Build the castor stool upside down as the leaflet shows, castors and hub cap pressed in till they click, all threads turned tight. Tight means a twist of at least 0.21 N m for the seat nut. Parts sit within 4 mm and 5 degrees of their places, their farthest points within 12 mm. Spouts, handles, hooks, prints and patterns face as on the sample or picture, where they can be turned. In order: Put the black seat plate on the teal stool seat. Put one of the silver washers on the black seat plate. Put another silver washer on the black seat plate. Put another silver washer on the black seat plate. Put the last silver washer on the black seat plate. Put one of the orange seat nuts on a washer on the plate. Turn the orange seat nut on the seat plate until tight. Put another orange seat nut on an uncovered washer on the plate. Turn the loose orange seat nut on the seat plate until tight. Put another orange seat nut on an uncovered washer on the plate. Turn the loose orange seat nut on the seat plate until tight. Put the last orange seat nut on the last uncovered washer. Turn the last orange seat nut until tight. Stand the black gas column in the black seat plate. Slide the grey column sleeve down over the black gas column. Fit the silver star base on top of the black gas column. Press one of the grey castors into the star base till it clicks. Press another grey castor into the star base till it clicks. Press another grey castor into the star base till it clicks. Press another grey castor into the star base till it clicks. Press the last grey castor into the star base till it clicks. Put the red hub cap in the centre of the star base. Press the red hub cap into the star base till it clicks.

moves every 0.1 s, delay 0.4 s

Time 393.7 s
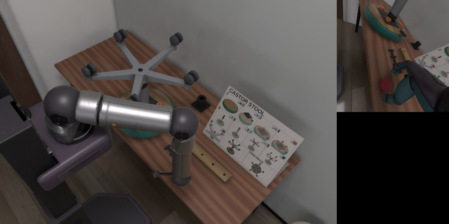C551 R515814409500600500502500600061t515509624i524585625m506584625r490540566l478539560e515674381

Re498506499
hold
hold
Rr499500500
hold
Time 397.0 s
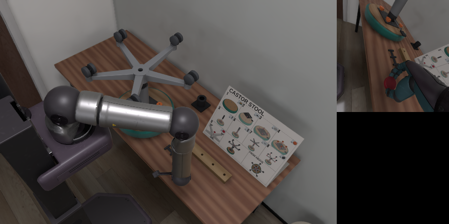C551 R515812410500600500502500600033t515522624i524569625m507570625r490542557l478541552e515673380

R493444513e500445501
R491436520e497437506
R487433529500500501500e493435510
R484434536e490436515
R482436541e486439518
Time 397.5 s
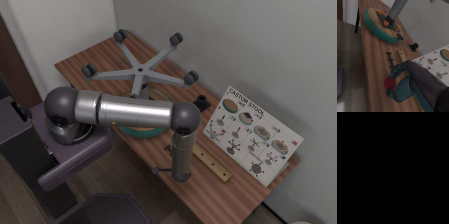C551 R514801411501600500502500600033t515522624i524569625m507570625r490543556l478542551e516659380

R480438545
R479442548500501500500
R477444551
R476447553500501500500
R476449555500501500500
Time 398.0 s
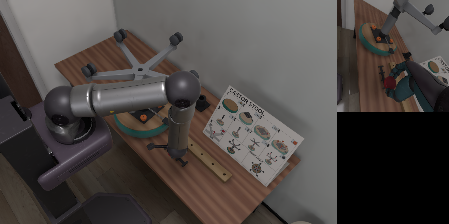C551 R509773425500600500502500600033t515522624i524569625m507570625r490543556l478542551e511632386

R476451557
R475453558500501500500
R474455558
R474456559501502500500
R474457560
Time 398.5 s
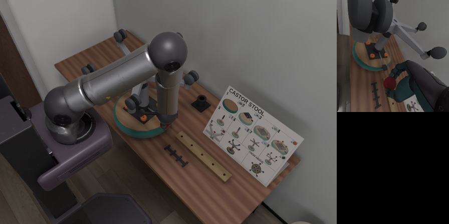C551 R499750447500600499503501600033t515522624i524569625m507570625r490543556l478542551e500611398

R474458561
R474460562
R473463563
R473468564
R473474564500501500500
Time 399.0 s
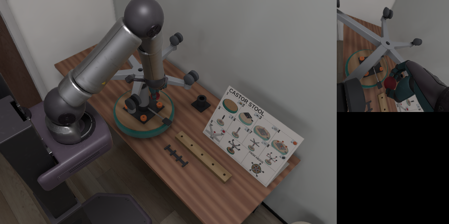C551 R488731472500600499505501600033t515522624i524569625m507570625r490543556l478542551e484598410

R475488558
R478502549
R485517533
R492524519501500500500
R497525507
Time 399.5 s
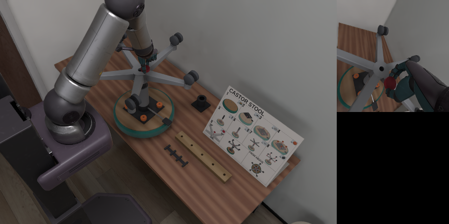C551 R476717500500600499506501600033t515522624i524569625m507570625r490543556l478542551e473595422

R499520501
R500512499
hold
hold
hold
